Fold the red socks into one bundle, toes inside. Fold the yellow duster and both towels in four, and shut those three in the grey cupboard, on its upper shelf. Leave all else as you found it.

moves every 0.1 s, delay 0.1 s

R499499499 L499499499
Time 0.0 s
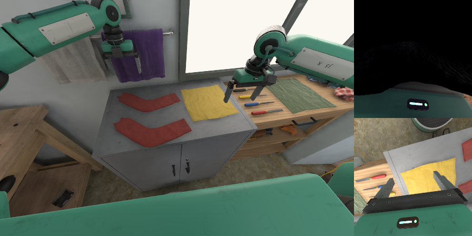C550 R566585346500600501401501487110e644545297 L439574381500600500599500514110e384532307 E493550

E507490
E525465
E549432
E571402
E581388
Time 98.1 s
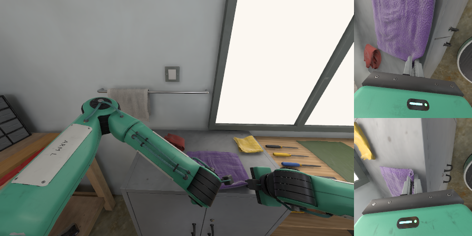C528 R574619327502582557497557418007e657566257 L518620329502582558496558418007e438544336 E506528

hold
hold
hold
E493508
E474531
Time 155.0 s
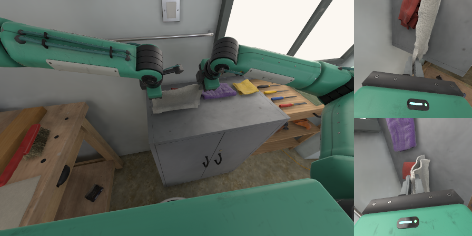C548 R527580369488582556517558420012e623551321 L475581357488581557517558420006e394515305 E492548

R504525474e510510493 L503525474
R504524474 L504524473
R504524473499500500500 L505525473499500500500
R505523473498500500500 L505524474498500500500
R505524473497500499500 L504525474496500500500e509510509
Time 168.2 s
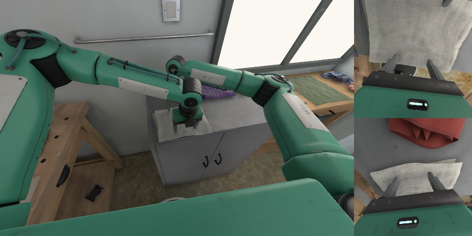C548 R500609364503599488597500523081e586565339 L508610332497599512597500523081e422529319 E492548

L500499499500500500500
hold
hold
hold
R499506496 L500505499
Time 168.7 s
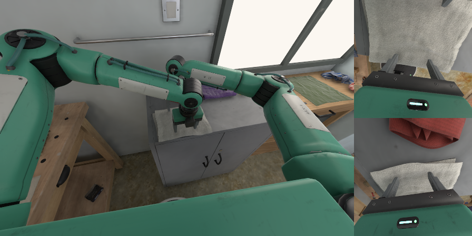C548 R500609364503599488597500523081e586565339 L508610332497599512597500523081e422529319 E492548

R499512494 L500511499
R499513495 L500513499
R500510497 L500511499e502505502
R500507498500500500497 L500507499500500500497
R500505498 L500505498
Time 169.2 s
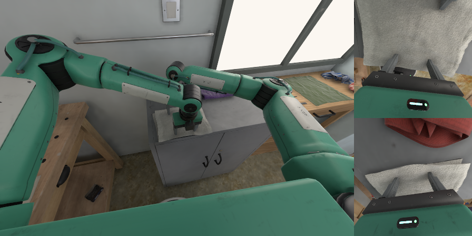C548 R500615363503599488597500523080e586568339 L508616332497599512597500523081e423532320 E492548

R500505499
R500505499500500500495 L499504499500500500495
hold
R500505499499500500495 L499504499500500500495
hold
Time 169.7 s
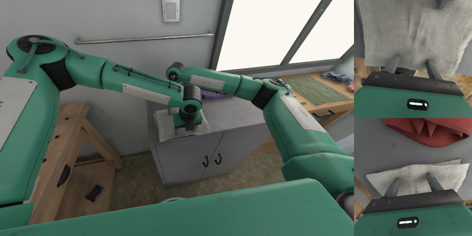C548 R500615363503599489597500523069e586568340 L509616332497599512597500523069e423532321 E492548

R500505499500500500497 L499504499499500500497
hold
R500504499499500500495 L499504499500500500495
hold
R500505499500500500497 L499504499500500500497
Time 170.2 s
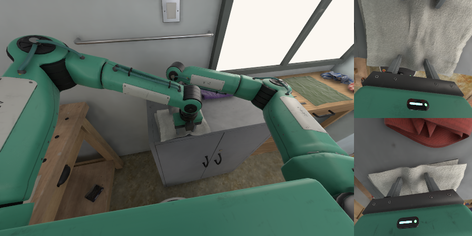C548 R500615363503599488597500523062e586568340 L509616332497599512597500523062e423532321 E492548

hold
R500504499499500500497 L499504499500500500497
R500505499499500500500
R500505499500500500495 L499504499500500500495
hold
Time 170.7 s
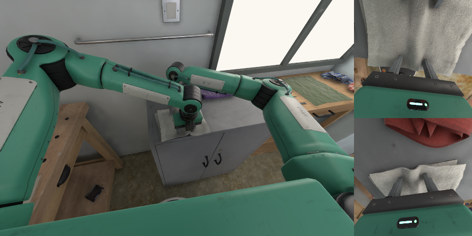C548 R500615363503599489597500523052e586568340 L509616332497599512597500523052e423532321 E492548

R500505499499500500495 L499504499499500500495
hold
R500505499500500500496 L499504500500500500496
hold
R500505499499500500495 L499504499500500500495
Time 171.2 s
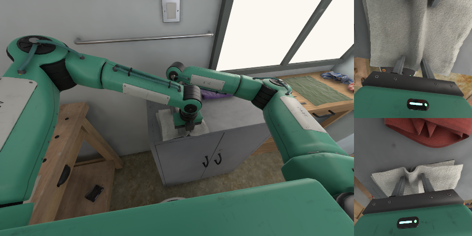C548 R500615363502599489597500523044e586568340 L509616332497599512597500523044e423532321 E492548

hold
R500505499500500500497 L499504499500500500497
hold
R500505498500500500495 L499504499500500500495
hold
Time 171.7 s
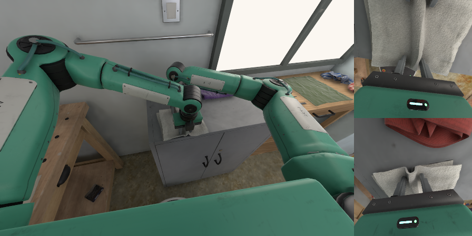C548 R500615363502599489597500523034e586568340 L509616332497599512597500523034e423532321 E492548

R500505499499500499496 L499504499500500500496
hold
R500505499499500500495 L499504500500500500495
hold
R500505499500500500496 L499504499499500500495
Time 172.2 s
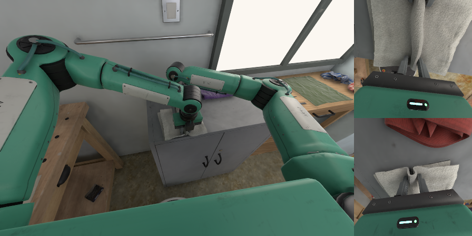C548 R500615363502599488597500523027e586568340 L509616332497599513597500523027e423532321 E492548

hold
R500505499500500500495 L499504499500500500495
hold
R500505499499500500495 L499504499500500500495
hold
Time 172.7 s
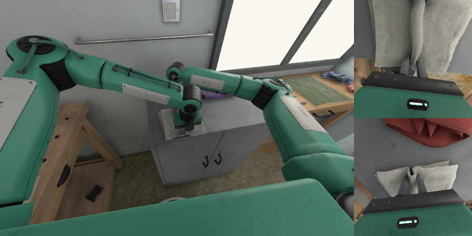C548 R500615363502599489597500523019e586568340 L509616332497599512597500523018e423532321 E492548

R500505499500500499495 L499504499500500500495
hold
hold
R500505499499500500500
R500505499499500500495 L499504499500500500495
hold
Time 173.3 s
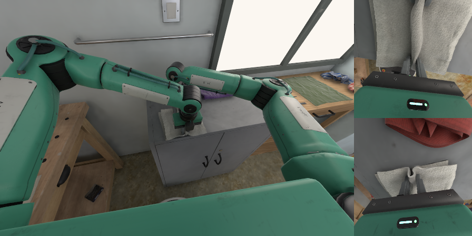C548 R500615363503599489597500523018e586568340 L509616332497599512597500523016e423532321 E492548

L499504499499500500505
hold
hold
R500503499500500500504 L499503499500500500504
R500502499 L499501499
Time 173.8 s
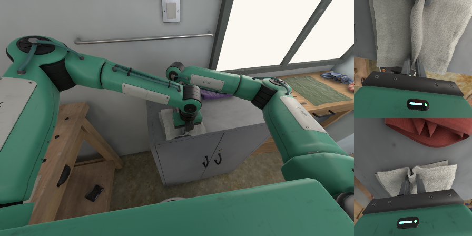C548 R500615363503599488597500524016e586568340 L509616332497599512597500523014e422533321 E492548

R500501499500500500504 L499500499
R500499499 L499499499500500500504
R500498499500500500504 L499497499
R500496499 L499495499
R500489500500501500504 L500488499500500500504
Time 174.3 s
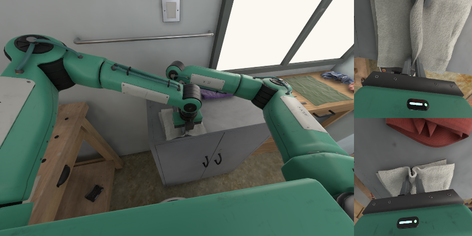C548 R500614363503599488597500524014e586568339 L508615332497599512597500523013e422532320 E492548

R500482500 L500482498
R500477499500500500504 L500477498500500500504
R499476498 L499477498e498486495
R499484499 L499484499e499491497
hold
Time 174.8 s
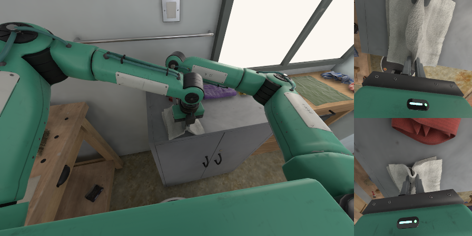C548 R500604363503599488597500523012e586563340 L509605332497599512597500523011e421526319 E492548

hold
hold
hold
hold
hold
